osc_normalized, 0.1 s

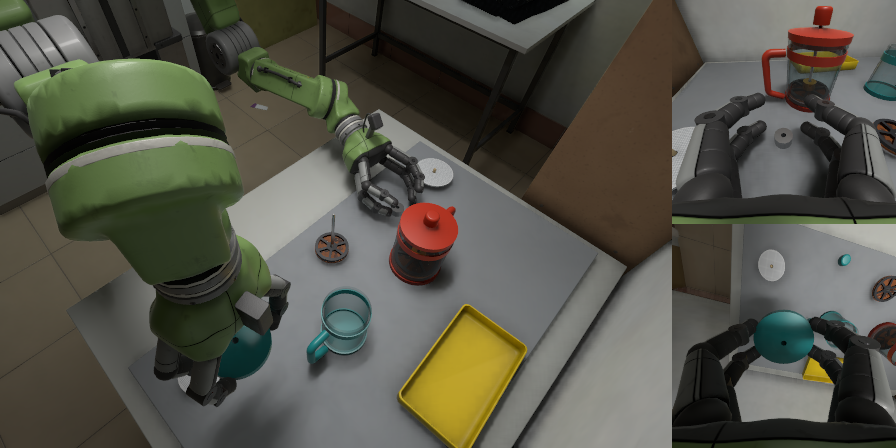R 671 -231 215, 0 0 -100, -26 97 0, 55, tips 18 -35 146, 18 35 146, -18 35 146, -18 -36 146. L 607 156 60, 95 -18 -24, -18 -98 0, 43, tips 18 30 146, 18 -29 147, -18 -29 147, -18 29 147. Base. Camera 825 -265 600, -39 44 -81, 71 70 4

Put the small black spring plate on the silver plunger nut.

[0.000, 0.000, 0.000, 0.000, 0.000, 0.000, 0.37, 0.000, 0.000, 0.000, 0.000, 0.000, 0.000, 0.000, 0.000, 0.000, 0.000, 0.000, 0.000, -0.024, -0.044, 0.046, 0.000, -0.003, -0.041, -0.10, 0.000, 0.014, 0.000, 0.000, -0.018, 0.001, 0.000, -0.011, 0.000, 0.000, 0.012, 0.001, 0.000, 0.000, 0.000]
